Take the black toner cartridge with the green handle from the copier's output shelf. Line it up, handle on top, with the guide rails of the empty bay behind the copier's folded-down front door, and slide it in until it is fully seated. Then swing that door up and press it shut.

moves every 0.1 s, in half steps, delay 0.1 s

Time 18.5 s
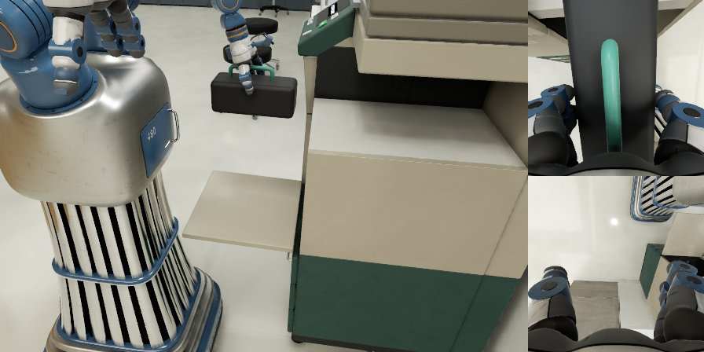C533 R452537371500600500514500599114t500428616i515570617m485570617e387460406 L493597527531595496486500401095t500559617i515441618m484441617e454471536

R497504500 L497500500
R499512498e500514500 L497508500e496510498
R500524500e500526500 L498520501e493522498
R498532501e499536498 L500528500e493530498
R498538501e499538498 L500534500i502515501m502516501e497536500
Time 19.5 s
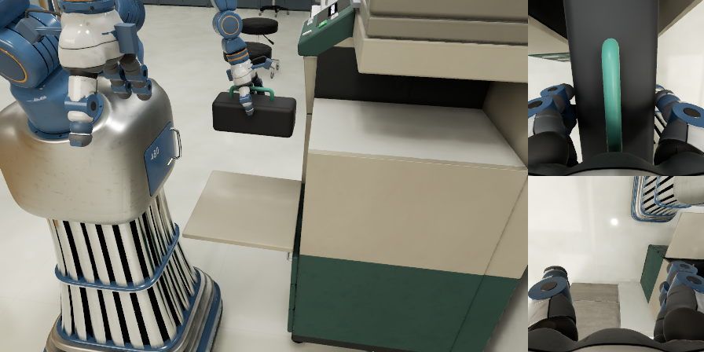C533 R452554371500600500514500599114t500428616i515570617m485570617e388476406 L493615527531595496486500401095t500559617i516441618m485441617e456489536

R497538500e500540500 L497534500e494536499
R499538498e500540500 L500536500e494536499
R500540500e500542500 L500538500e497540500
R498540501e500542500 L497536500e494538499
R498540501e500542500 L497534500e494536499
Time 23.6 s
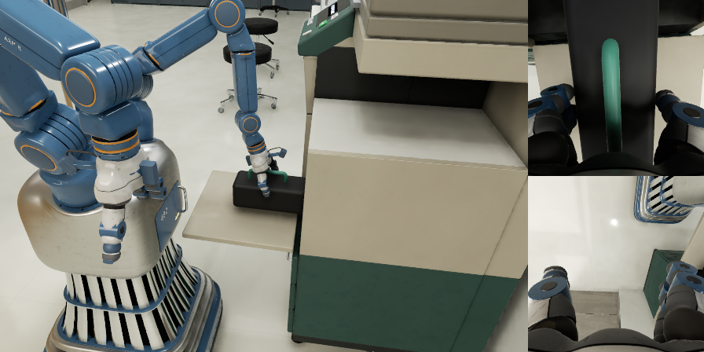C533 R452598371500600500514500599114t500428616i515570617m485570617e387521406 L506683526531595496486500401095t500559617i516441618m485441617e475555537

hold
L498494501
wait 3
L508496497500498500500
L516498495
L521498494500498500500
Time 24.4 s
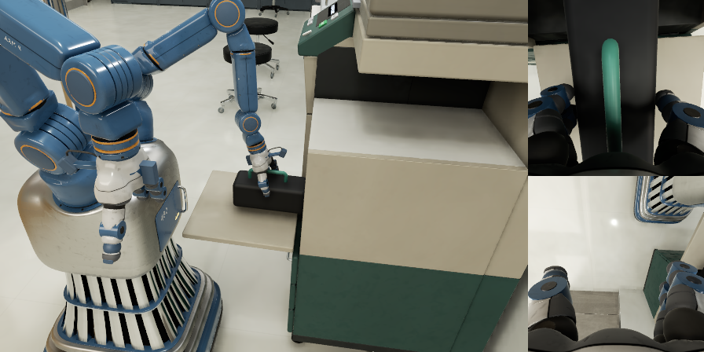C533 R452598371500600500514500599114t500428616i515570617m485570617e387521406 L507683526531595496487500401095t500559617i516441618m485441617e476555536

L525496496
L531494494
L536494494
L545496492
L555496492
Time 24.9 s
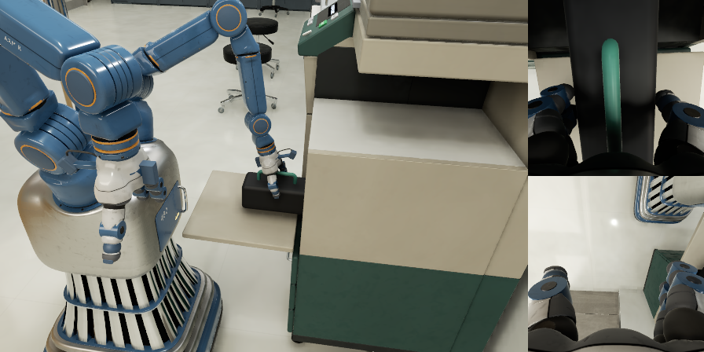C533 R452598371500600500514500599114t500428616i515570617m485570617e387521406 L516683525530595496487500401095t500559617i516441618m485441617e478558532

L561494490
L561494490
L559496491
L555498492
L541502493
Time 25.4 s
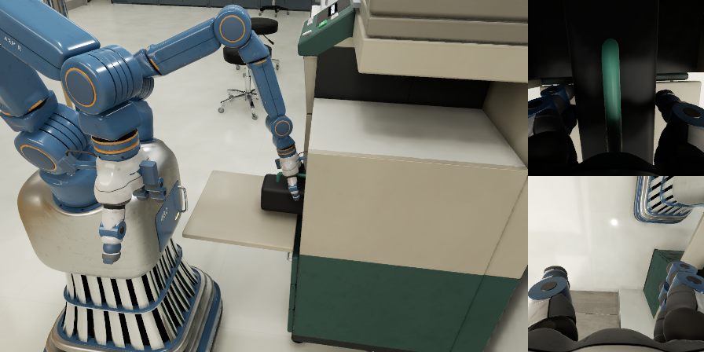C533 R452598371500600500514500599114t500428616i515570617m485570617e387521406 L532684522530595496487500401095t500559617i516441618m485441617e481563525

L525506496
L512502499
hold
hold
L498498501t500488501i500512501m500513501
Lt500496501i500504501m500504501
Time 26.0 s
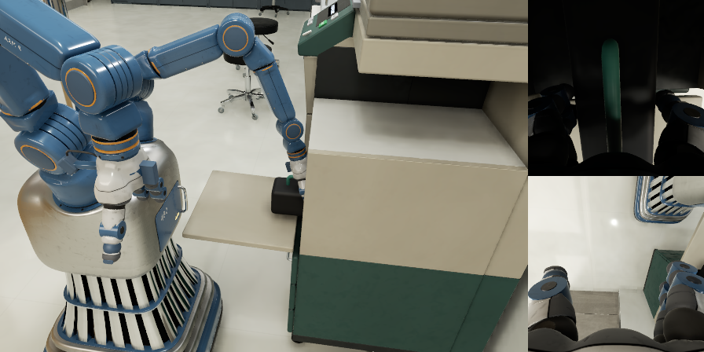C533 R452598371500600500514500599114t500428616i515570617m485570617e387521406 L537685522531595496487500401095t500559616i516441618m485441617e482566524

L498496501t500501500i500499500m500499500
L497492500t500501500m500499500
L491482502499500498500t500501500i500498500m500498500
L481470505498502494500t500502500i500498500m500498500
L453470509498502484500t500507500i500494500m500494500
L429476513497502477500t500509500i500493500m500493500e472460565
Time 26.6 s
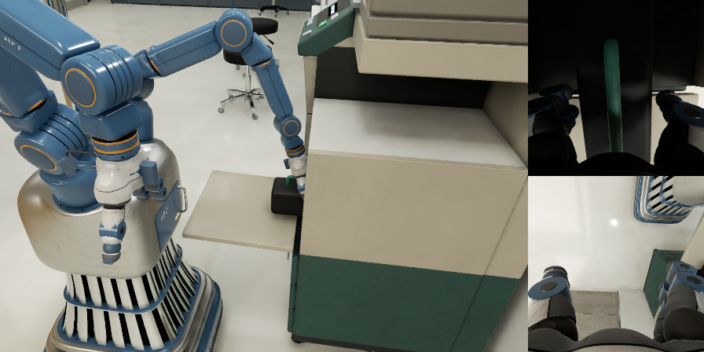C533 R452598371500600500514500599114t500428616i515570617m485570617e387521406 L534681522534594495487500401101t500562616i515438618m485438617e479560530

L410486515496502472500i500494500m500495501
L402496514495500468500i500495500m500497501
L400508515493500465500t500503499m500498500
L409520513494500467500
L439544510495500474500
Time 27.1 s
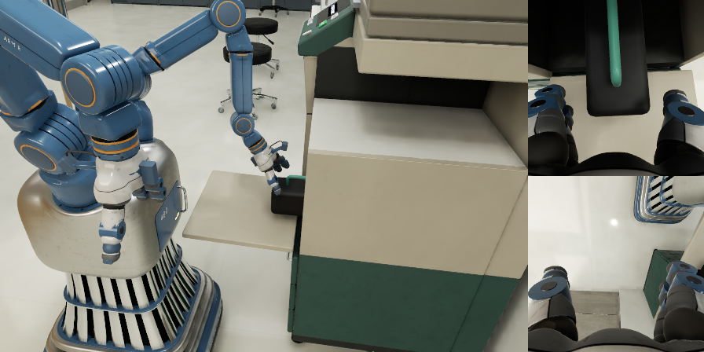C533 R452598371500600500514500599114t500428616i515570617m485570617e387521406 L509679526560580492486500401114t500571616i515429617m485430618e476563550

L472564507496500482500m500499500
L504566505499500488500e528588506
L523550500499500493500e519560495
L536526497499500496500e511526489
L543508494e506502488
